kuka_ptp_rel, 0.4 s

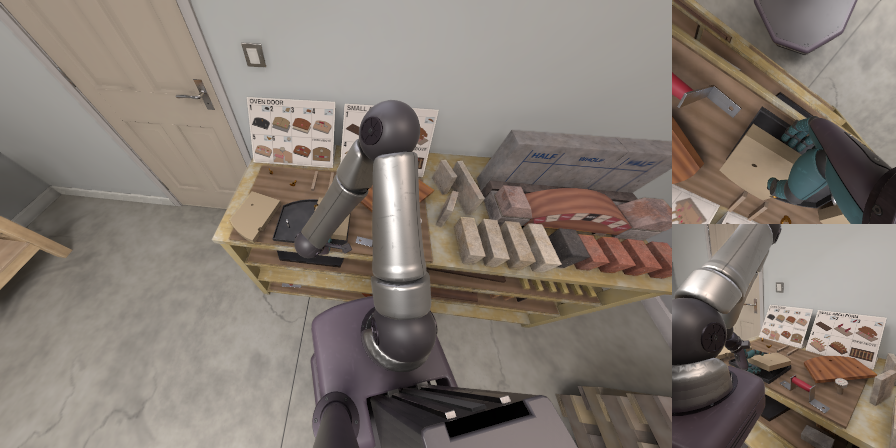R joints 3 48 37 128 70 -51 145, 452 80 872, 87 -35 -35, -33 12 -94, 60, tips 15 13 124, 21 89 125, 4 86 125, -13 86 121, -28 82 109. Torso joints 712. Base. Camera 12 140 1585, 55 -11 -83, -20 -98 0

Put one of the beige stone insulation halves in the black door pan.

PTP_REL {A1 12.50, A2 -2.47, A3 5.90, A4 -3.83, A5 27.80, A6 8.19, A7 -34.43}
GRIP(55.4)
SET_index({index_x 0.0, index_y -6.5, index_z 0.9})
SET_middle({middle_x -0.2, middle_y -5.0, middle_z 1.4})
SET_ring({ring_x -0.1, ring_y -4.7, ring_z 0.1})
SET_little({little_x 0.0, little_y 1.5, little_z 0.2})
